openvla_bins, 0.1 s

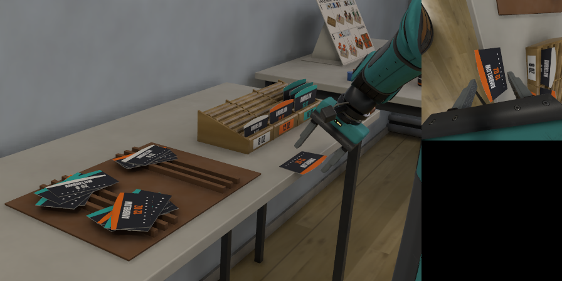R 224 31 1127, -46 69 56, -69 -67 26, 68. Camera 430, 2 -94 -34

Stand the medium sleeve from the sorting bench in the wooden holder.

130 130 127 137 124 141 141
